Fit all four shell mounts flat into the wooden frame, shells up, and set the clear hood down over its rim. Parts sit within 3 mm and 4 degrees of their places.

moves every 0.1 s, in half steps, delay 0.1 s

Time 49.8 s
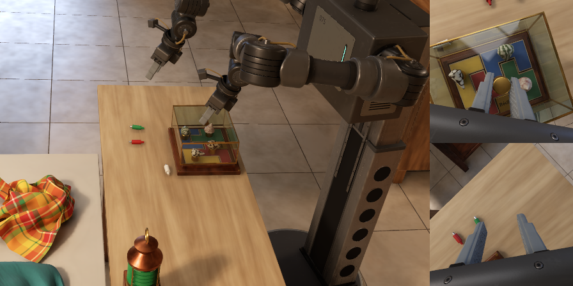C535 R482755692462592512532500595046e509655732 L526766652463592513534500594023e553679586

L506500497
L504500498500500502500
L504504498502500504500
L504506498
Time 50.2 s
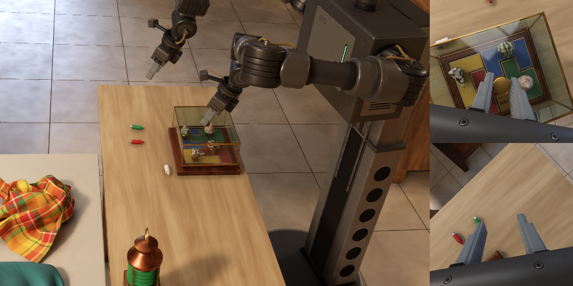C535 R482755692462592512532500595046e509655732 L527767651462592513534500594023e553679586

L504508498500500504500
L502508500
L502508500500500502500
L500504500
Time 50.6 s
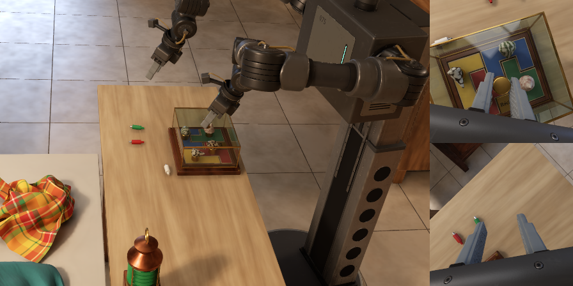C535 R482755692462592512532500595046e509655732 L527769651460591514534500594023e553681585

L500502500
hold
hold
L500502500502500500525
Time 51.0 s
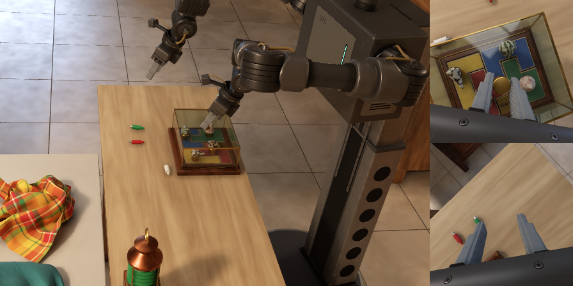C535 R482755692462592512532500595046e509655732 L527770651460591514534500594023e553682586

hold
hold
L500500500
hold
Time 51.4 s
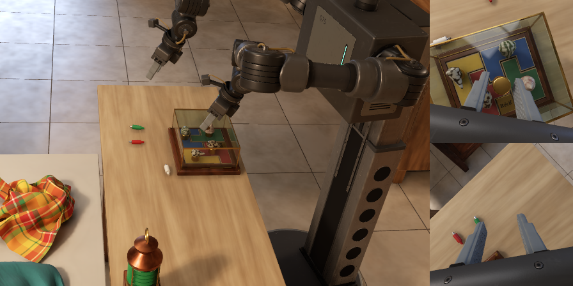C535 R482755692462592512532500595046e509655732 L527770651460591514534500594048e553682585

hold
hold
hold
L500476500
L504450498500500500514
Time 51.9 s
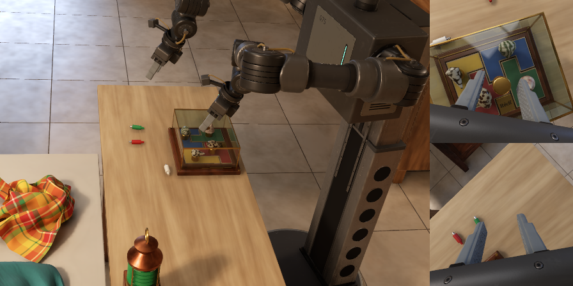C535 R482755692462592512532500595046e509655732 L527769651460591515534499594048e553681585

L514422495
L527410490500500500539
L541410484e521412486
L548422480e523420488
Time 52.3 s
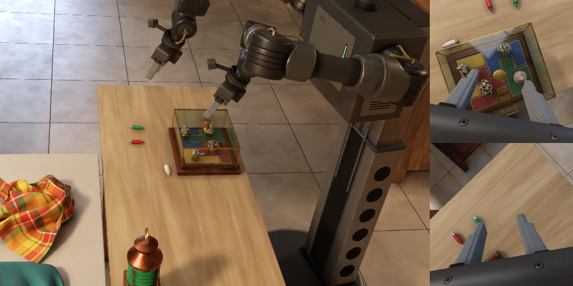C535 R482755692462592512532500595046e509655732 L532751649460590515534499594079e556666583

L543442482
L531462487
L515482493
hold
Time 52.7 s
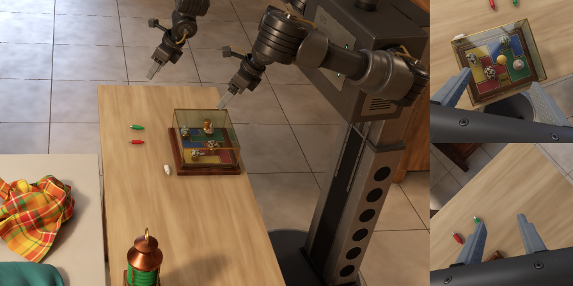C535 R482755692462592512532500595046e509655732 L539742646460590515534499594087e559657581

hold
hold
hold
hold
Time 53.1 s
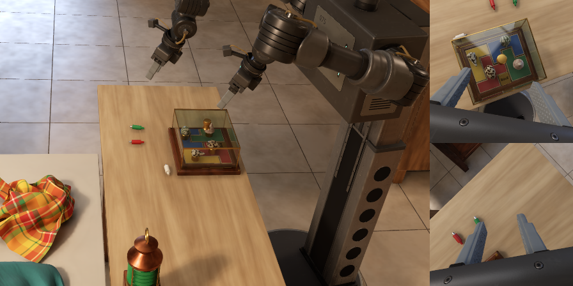C535 R482755692462592512532500595046e509655732 L539742646460591515534499594087e559657581

hold
hold
hold
hold
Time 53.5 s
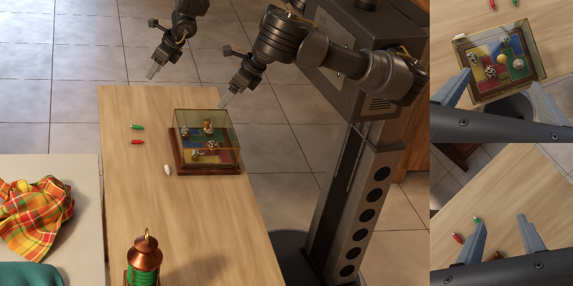C535 R482755692462592512532500595046e509655732 L539742646460591515534499594087e559657581

hold
hold
hold
hold
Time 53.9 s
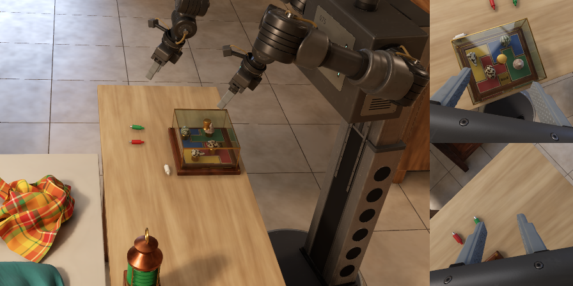C535 R482755692462592512532500595046e509655732 L539742646460591515534499594087e559657581

done
